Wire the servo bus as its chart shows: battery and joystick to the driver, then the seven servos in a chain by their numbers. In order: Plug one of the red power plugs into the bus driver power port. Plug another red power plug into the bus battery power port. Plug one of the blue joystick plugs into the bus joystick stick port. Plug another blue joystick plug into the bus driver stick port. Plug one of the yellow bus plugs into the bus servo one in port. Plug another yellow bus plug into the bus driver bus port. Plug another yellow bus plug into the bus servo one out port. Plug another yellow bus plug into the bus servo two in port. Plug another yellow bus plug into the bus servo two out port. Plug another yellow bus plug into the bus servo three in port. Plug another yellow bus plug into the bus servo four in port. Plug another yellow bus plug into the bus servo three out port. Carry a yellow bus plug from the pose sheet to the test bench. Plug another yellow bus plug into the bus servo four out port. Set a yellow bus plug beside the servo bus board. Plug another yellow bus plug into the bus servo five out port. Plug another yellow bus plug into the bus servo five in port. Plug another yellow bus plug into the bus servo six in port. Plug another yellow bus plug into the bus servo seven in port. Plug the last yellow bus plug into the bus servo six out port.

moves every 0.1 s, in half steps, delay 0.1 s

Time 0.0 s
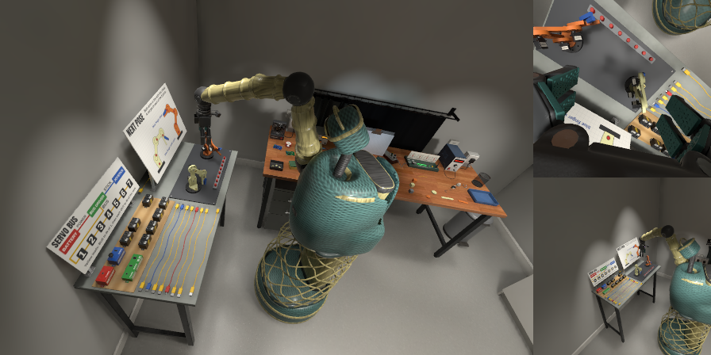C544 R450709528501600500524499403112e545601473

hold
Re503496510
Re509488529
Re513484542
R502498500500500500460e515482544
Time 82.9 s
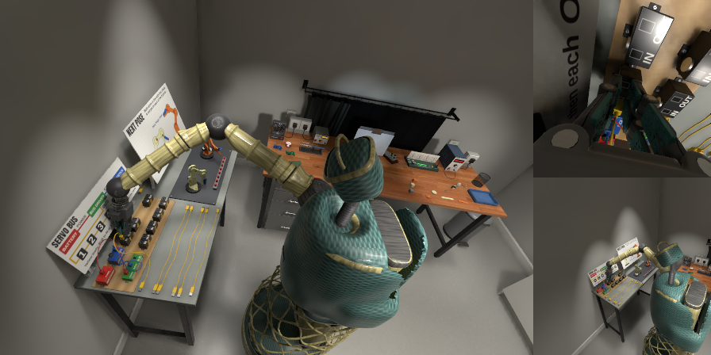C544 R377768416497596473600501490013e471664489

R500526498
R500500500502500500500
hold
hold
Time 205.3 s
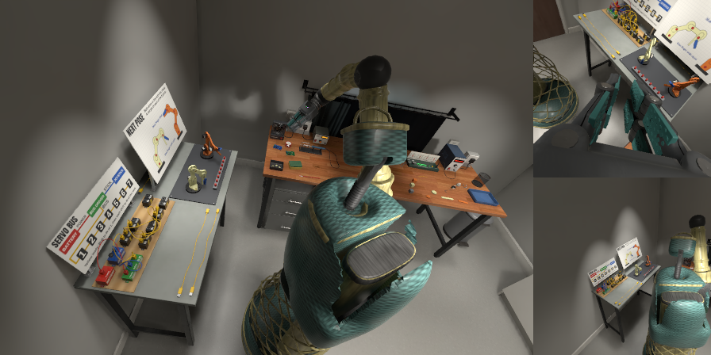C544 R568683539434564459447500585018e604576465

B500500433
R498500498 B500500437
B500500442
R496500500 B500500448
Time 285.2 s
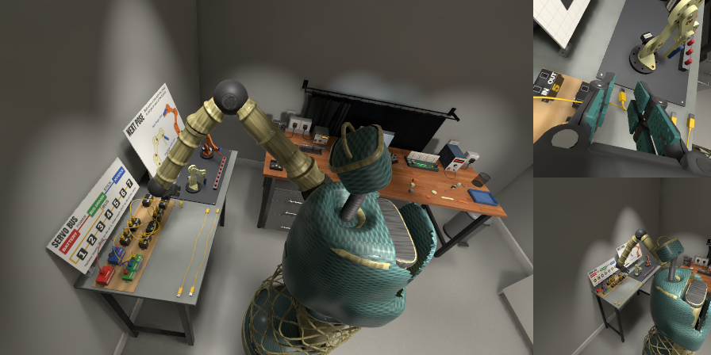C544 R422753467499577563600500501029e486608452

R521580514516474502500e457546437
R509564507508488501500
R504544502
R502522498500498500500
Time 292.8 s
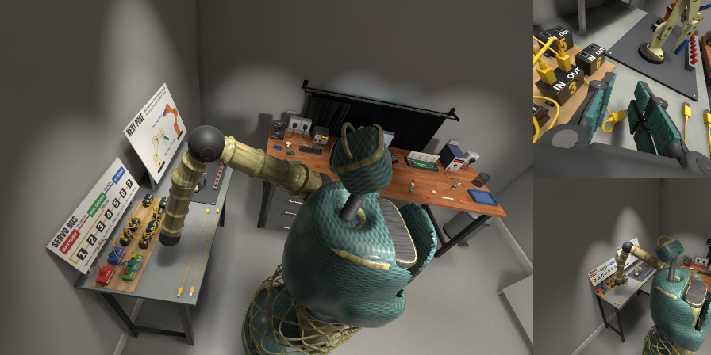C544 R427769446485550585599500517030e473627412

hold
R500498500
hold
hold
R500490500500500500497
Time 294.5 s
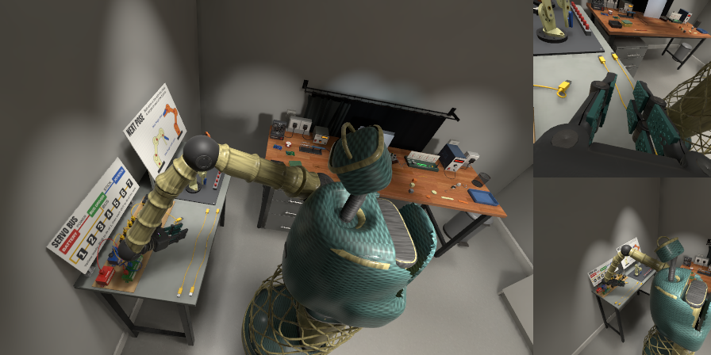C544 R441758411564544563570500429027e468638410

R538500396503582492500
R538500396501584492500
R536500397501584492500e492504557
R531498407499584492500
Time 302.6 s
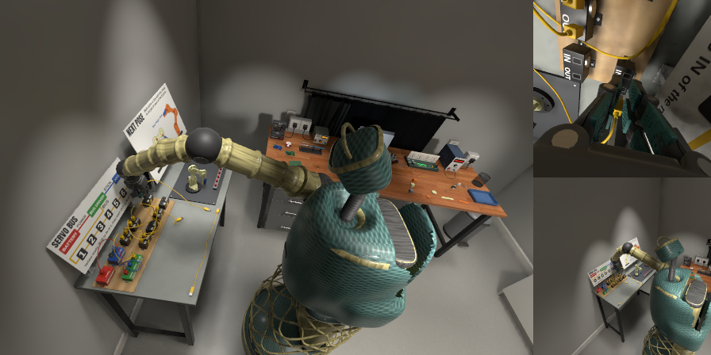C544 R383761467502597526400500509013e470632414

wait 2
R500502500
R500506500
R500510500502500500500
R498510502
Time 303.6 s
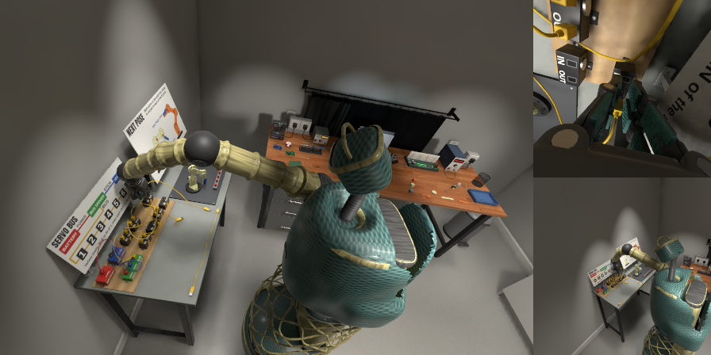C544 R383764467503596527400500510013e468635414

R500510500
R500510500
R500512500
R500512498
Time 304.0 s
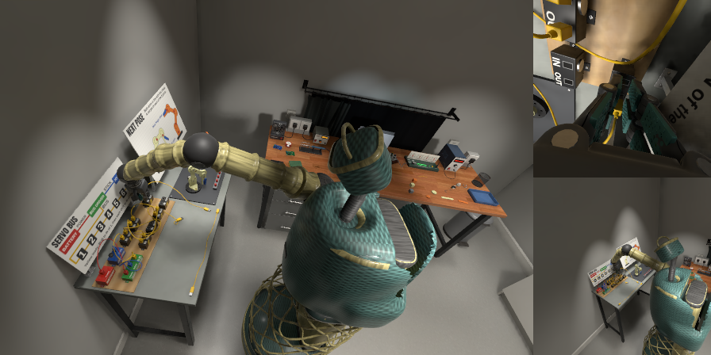C544 R383767467503596528400500509013e468637414

R502512498
R502514498
R500514498
R500518500
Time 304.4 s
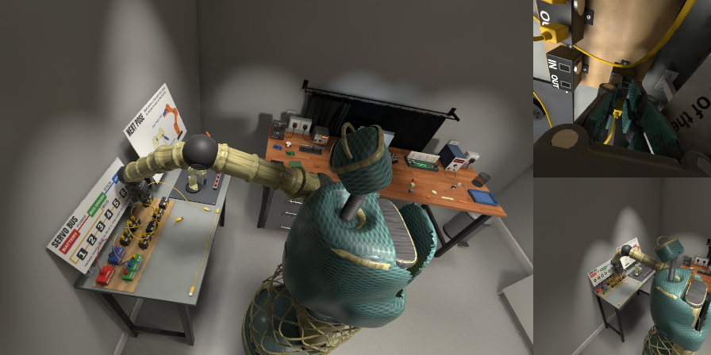C544 R383768467502596528400499509013e467638413

R502522500
R502526500
R502524500
R502528500
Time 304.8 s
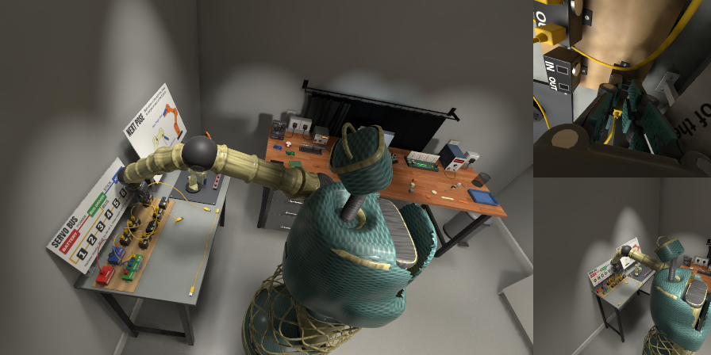C544 R382770467502596528400500509013e466639413

R502532500
R498504500500500500500
hold
R500504500
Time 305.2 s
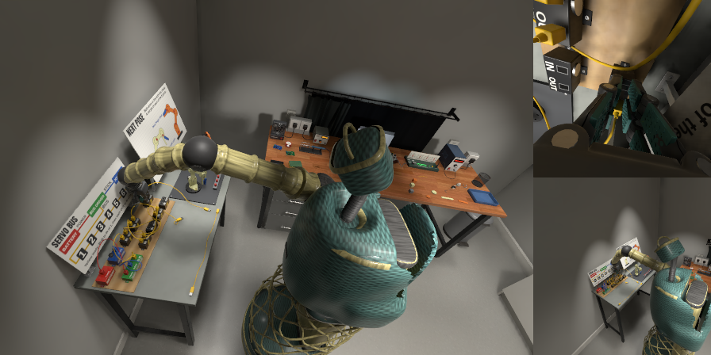C544 R382770467503596528400500509013e466639413

hold
hold
hold
R500500500
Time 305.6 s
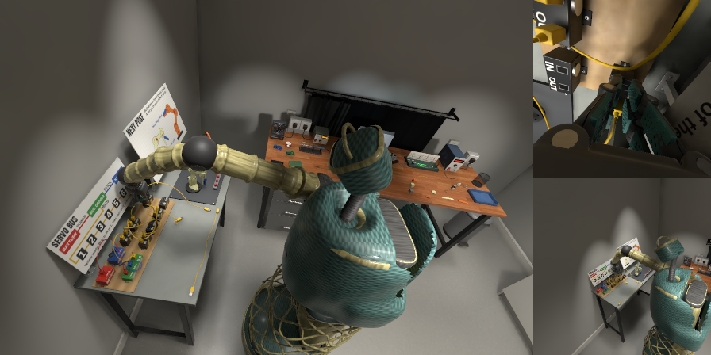C544 R382770467502596528400500510013e467639413

hold
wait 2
R500500500500500500510
R500500500500500500508
hold
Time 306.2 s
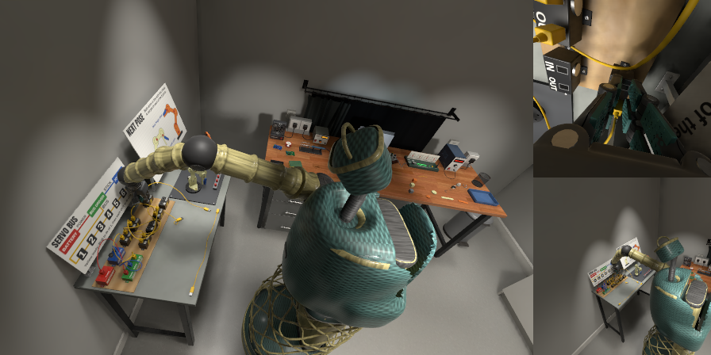C544 R382769467503596528400500510017e467639413

R502488498
R503466494
R501426490498496500500
R504386484494490501500
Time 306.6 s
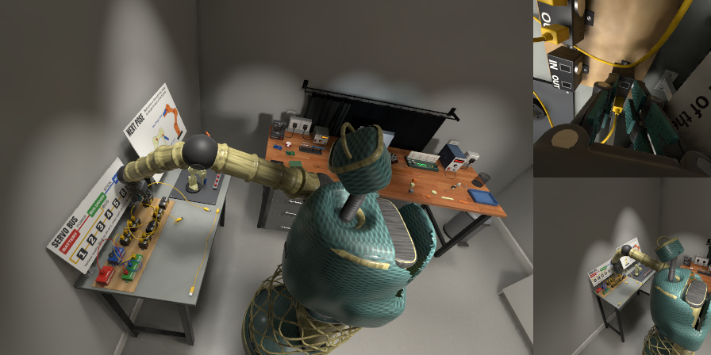C544 R383767467503596528400500510021e468637413

R512386481488478501500
R521418478480460498500
R527460477474444495500
R531486477469434492500
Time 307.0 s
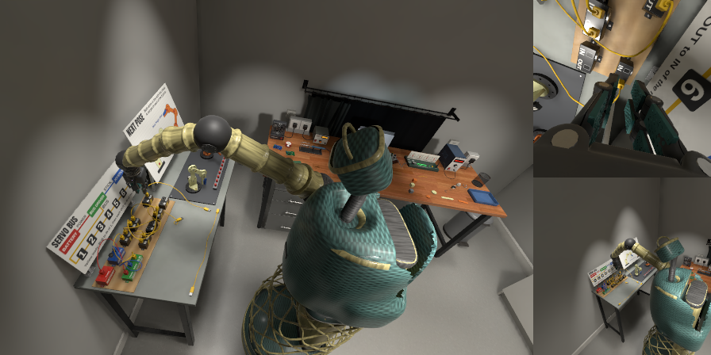C544 R385745463498598520400500492021e477619418

R537498474467430486500
R539500472468428482500
R537502472470428481500
R537500474472428477506
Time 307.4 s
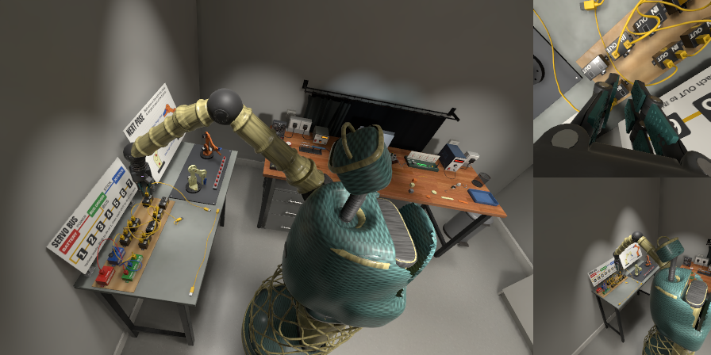C544 R393744457503600498417501445021e483610443

R539500474477428473500
R539502474479430469500
R539502472483430468500
R539500474490428467500
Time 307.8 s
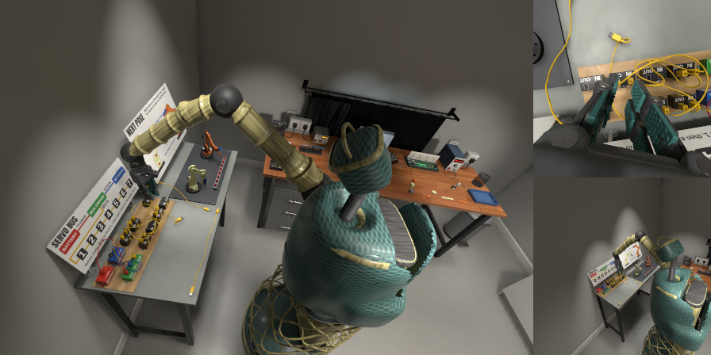C544 R401744452525596488456500410021e481615457

R541500474494428465500
R539500474498428464500e470534462
R539502476504428464500e472530449
R539500478508428465500
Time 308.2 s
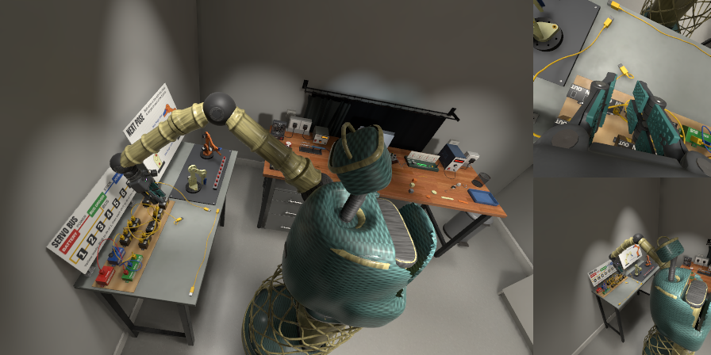C544 R409743447550586504508500400027e476622453

R539502478512428467500
R537506476517428470500
R537526476521428470500
R535548478523430474500
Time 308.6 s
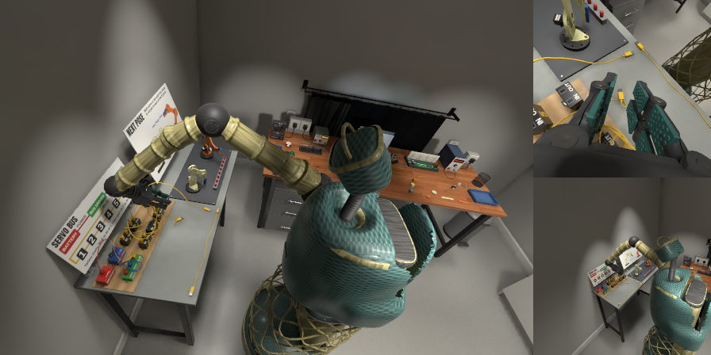C544 R417744443557571540557500418027e473624437

R530568483522440480500e486532408
R525576491520452486500e482544426
R518580498513470491500
R511580505504486496500
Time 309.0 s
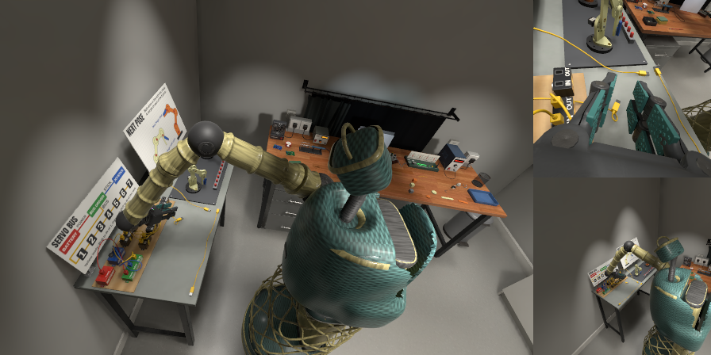C544 R423756440542554573587500450027e470631418

R507566507
R505544507
R504522502
hold
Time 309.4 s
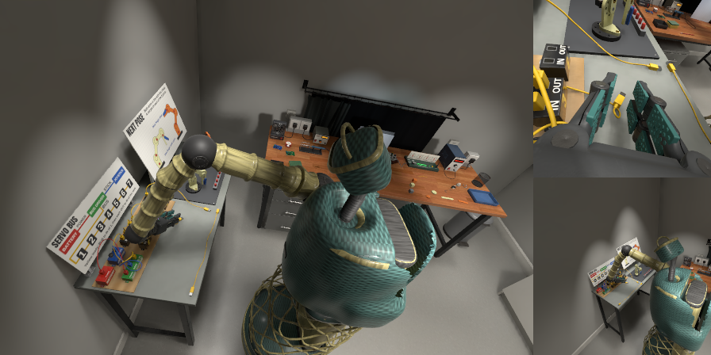C544 R425770441538552576590499455027e466640415

hold
R500500500
hold
hold
R504502504
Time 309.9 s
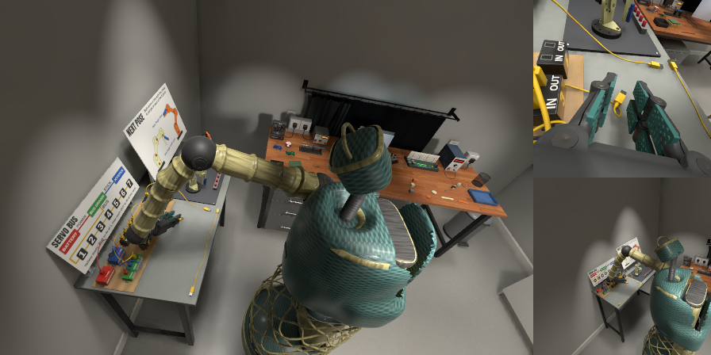C544 R425771441538552576590499456027e466641415

R505502509502500500500
R508506515
R512508517502500500500
R510512515
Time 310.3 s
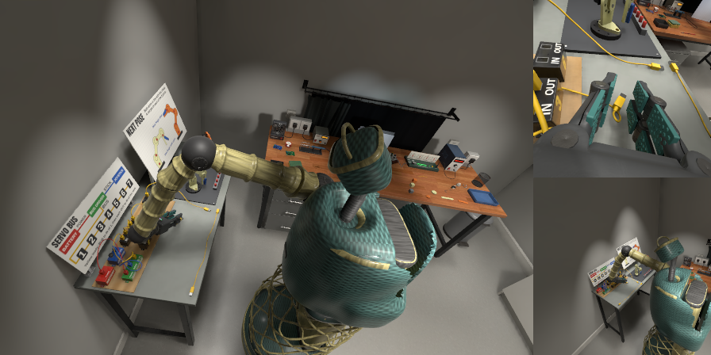C544 R426772443538552577590500456027e466641415

R507514511
R504512504e495510508
R500508502
hold
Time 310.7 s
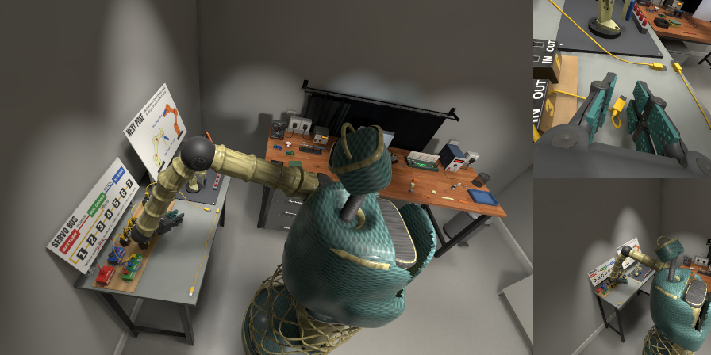C544 R428775445538551577590500455027e465642416

hold
R502498498500500500473
hold
R500500500
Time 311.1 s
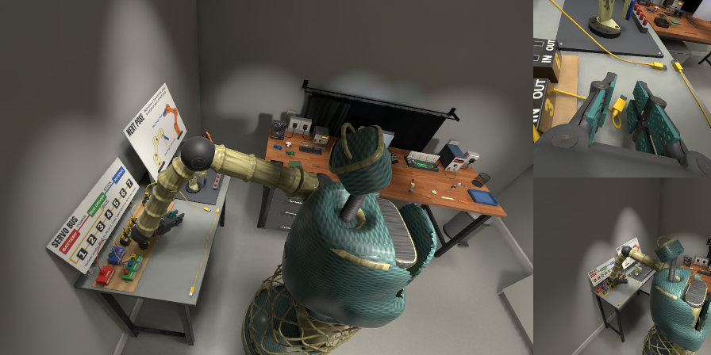C544 R428775445538551577590500455022e465643416

hold
hold
hold
R500484500
R500464500
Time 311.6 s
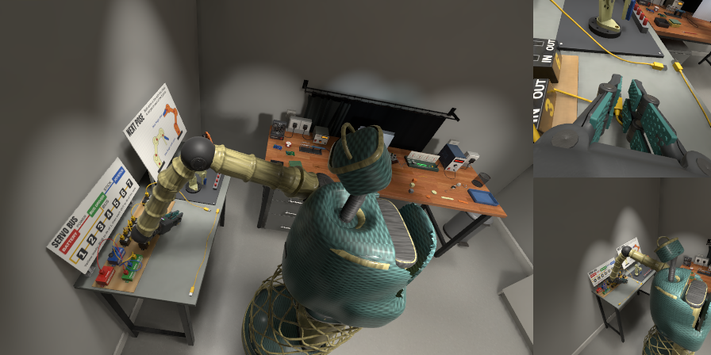C544 R428775445538551577590500455013e465643416

R498434500498504502500
R496408502496512504500e527434529
R485390504489528507500e530428560
R477390507483546510500
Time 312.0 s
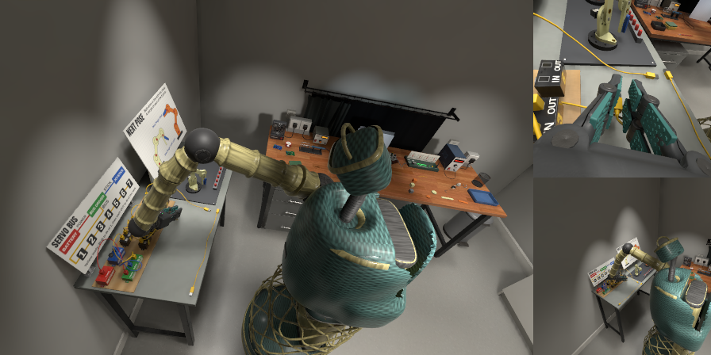C544 R427762445540553575588501453013e469632419

R471402509476560513500
R465416508476568519500
R463444510477570524500
R463472510481570526500
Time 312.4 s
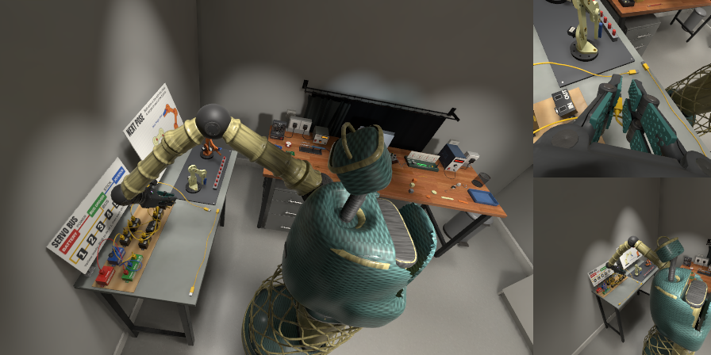C544 R421741447557568546563499422013e475621437

R462492512485570528500e514498586
R460500512488572531500
R460502512490572533500
R460500512496572534500
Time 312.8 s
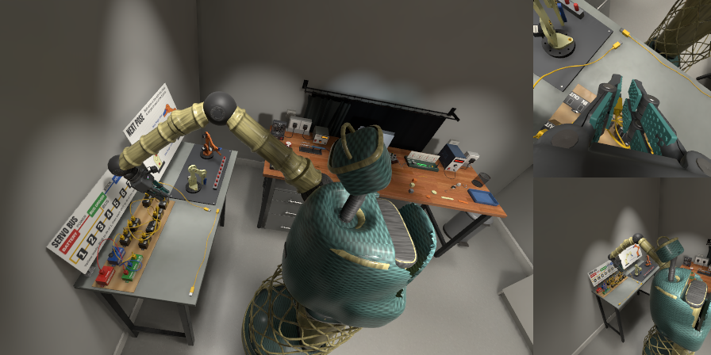C544 R413738449555583507517497401013e478619454

R460500512500572534500
R460500512504572535500
R460500512510572533500
R458500513515572532500
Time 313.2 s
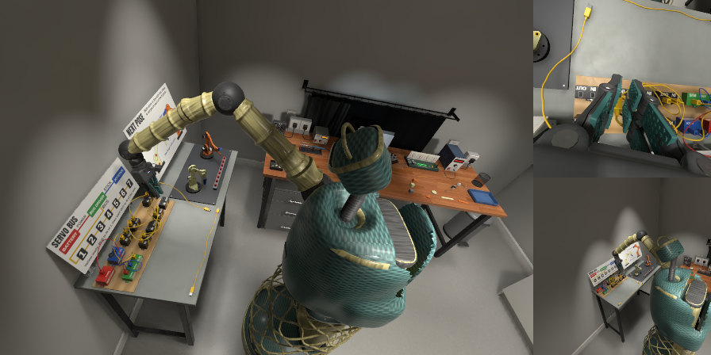C544 R405738451530594483466494406013e484613462

R458500513519572530500
R460500516521572529500
R460498516525572525500
R460504516528572521500
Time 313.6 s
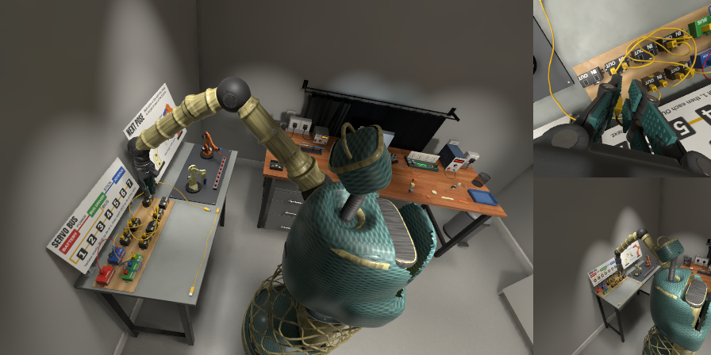C544 R396738454501599487424492435013e488606453

R460518514530572517500
R462534514533572514500
R466556512531566510500
R471570511527556507500
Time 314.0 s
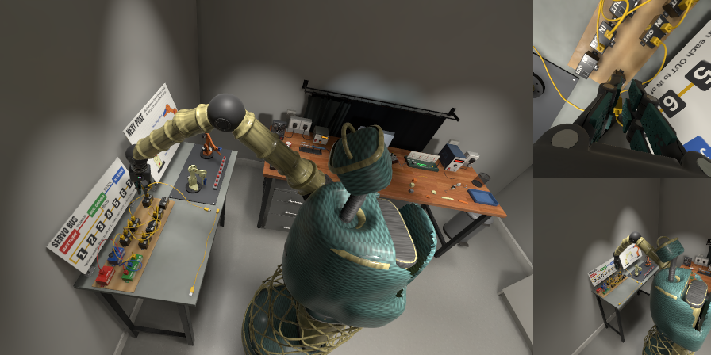C544 R388742458488599511402490481013e483609423

R481578508520536504500
R490574503510520501500
R498554502504508500500
R502534502
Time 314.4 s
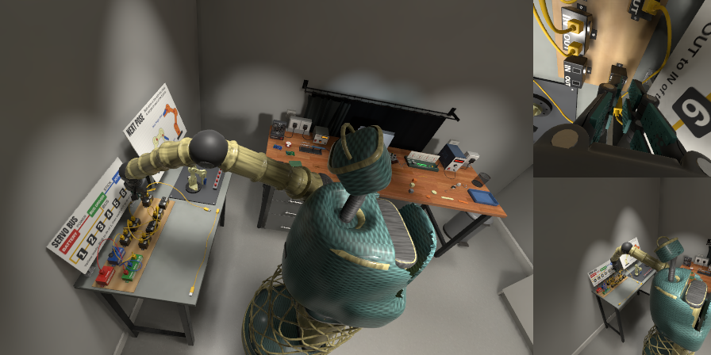C544 R383757459491596528401489508013e474628404

R502516500
hold
hold
hold
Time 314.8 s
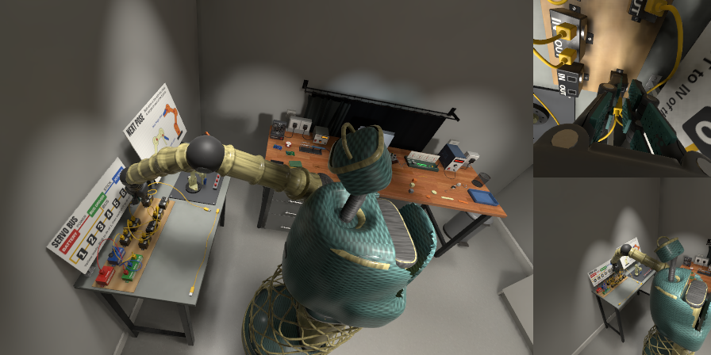C544 R383762459491595529401488509013e473631403

hold
R498502500
R496504500
R496508502502500502500
R496508502
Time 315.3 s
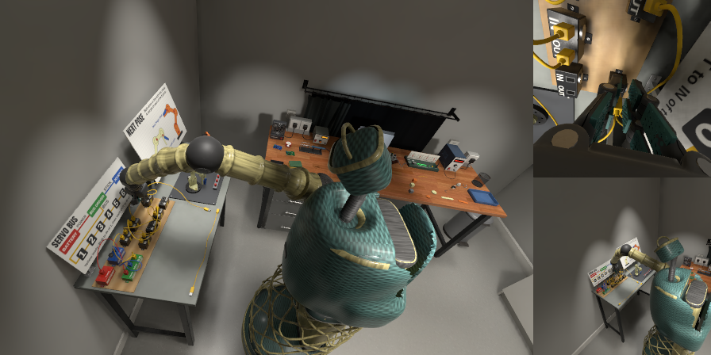C544 R383762460491595529401488509013e472631403

R498508500
R498508500
R496508502
R496506502
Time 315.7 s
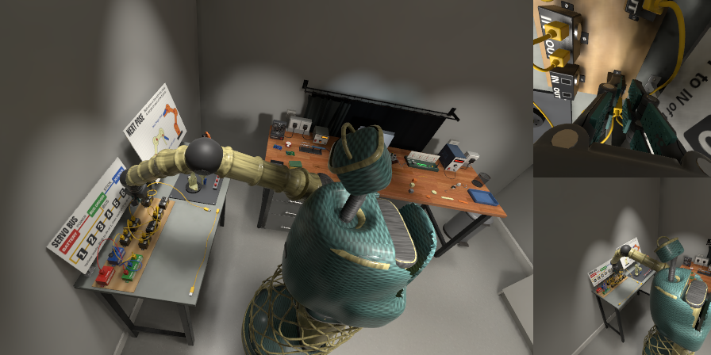C544 R382764460491595529401487509013e472633403

R500504500500500502500
hold
hold
hold
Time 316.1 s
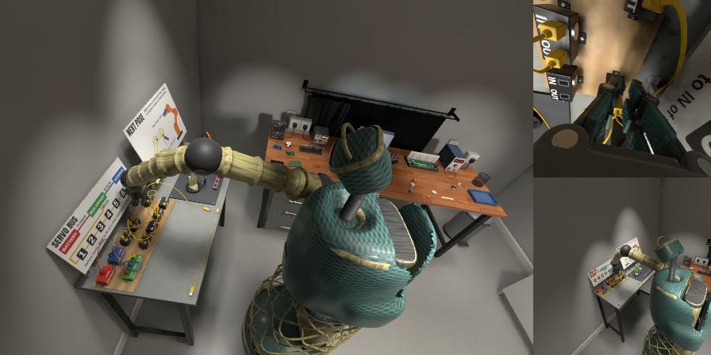C544 R382765460490595529401487509013e471633403

hold
R500504500
R500506500
R500508500
R498508498
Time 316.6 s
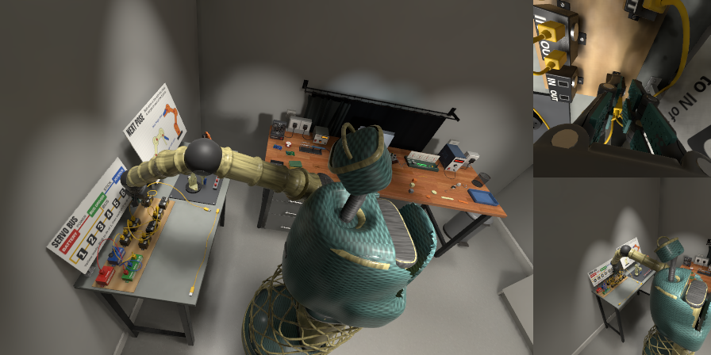C544 R382766460490595529401487509013e471634403

R498510500500500500500
hold
hold
hold
hold
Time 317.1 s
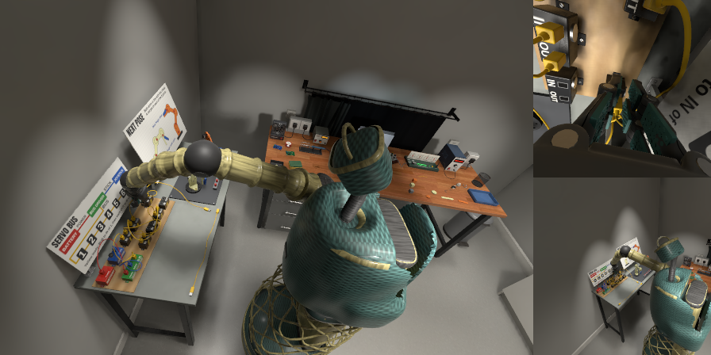C544 R382766460491595530401487509013e471635403

R500506500
R500508498
R500512498
R500512498
R500516498
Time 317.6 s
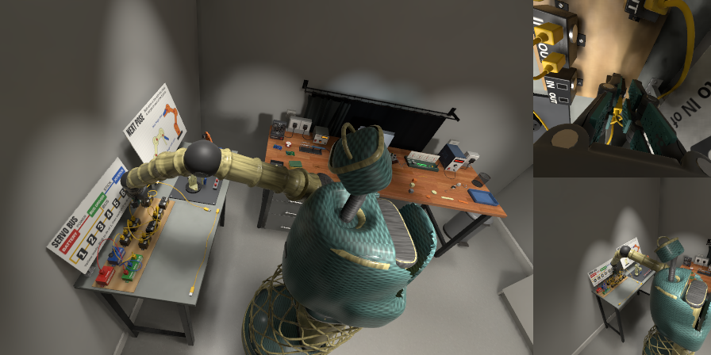C544 R382767460490595530401487509013e471635402

R498520500
R498522500
R498526500
R500524500
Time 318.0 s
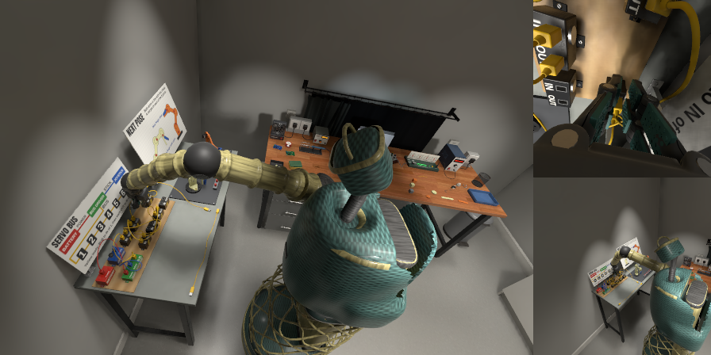C544 R382769460490595531401487509013e470637402

R500502500
hold
hold
R500502500500500502500
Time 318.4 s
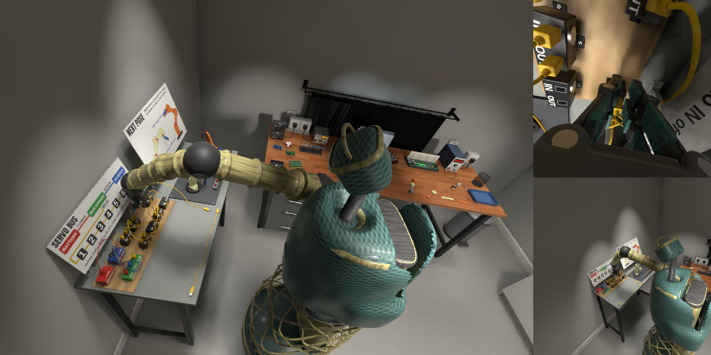C544 R382769460491595530401487509013e470636402

hold
hold
hold
R500504500
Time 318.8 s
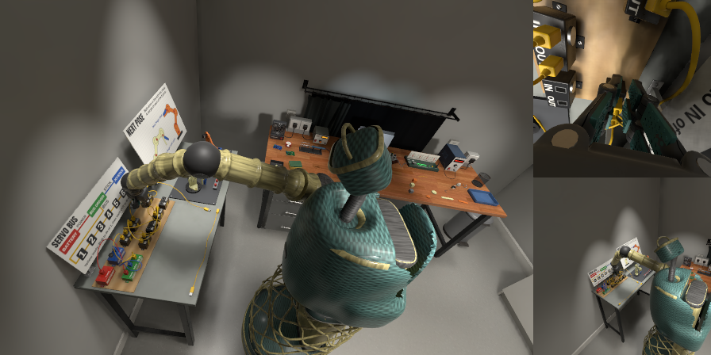C544 R382769460490595530401487509013e470636402

hold
hold
R500500500
hold
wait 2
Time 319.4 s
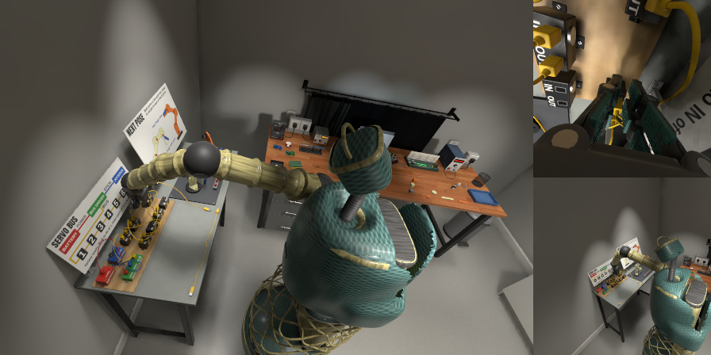C544 R382769460490595530401487509013e470636402

R500500500500500500510
R500500500500500500508
hold
hold
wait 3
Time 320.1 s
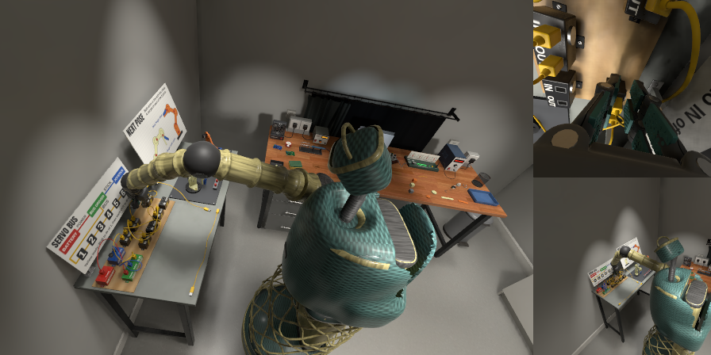C544 R382769460490595530401487509021e470636402

hold
R500492498
R498470496
R503438494498498500500
R511398491494492499500
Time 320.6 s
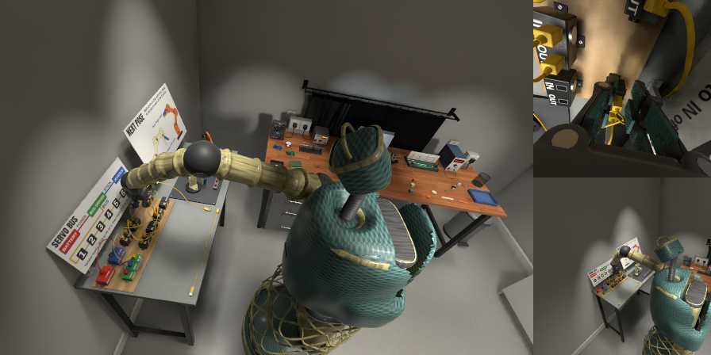C544 R382766460490595530401487509021e471635402

R529388495488482499500
R556416504478464496500e557386585
R581452511469448492500e555396617
R595480517463438488500e550420632
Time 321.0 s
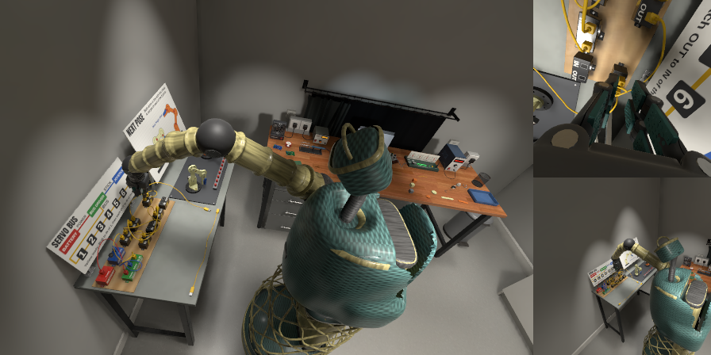C544 R388746458488597520401488496021e481615411

R603494516462434484500e540446631
R611500514460430475500e533466639
R617500515461428469500e528484644
R623502518464424464500e520500627
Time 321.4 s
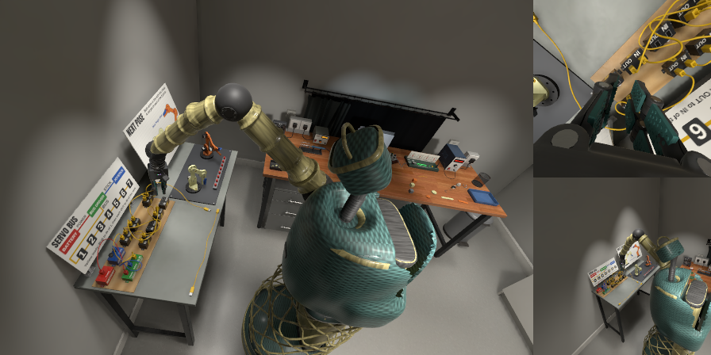C544 R410744461497599489412492453021e490601438

R624500522468424460506e508512593
R621500520473424455500e492522555
R611500516479426451500e477530522
R583500513487430450500
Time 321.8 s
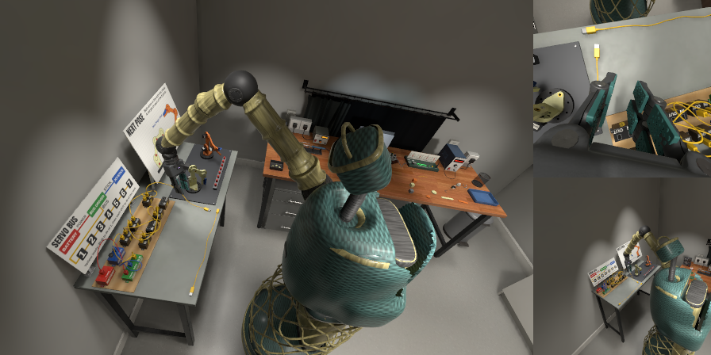C544 R435743466534591475449496414027e493602458

R553500510492434449500
R526508505494450447500
R510520501498468447500
R504544500498484449500
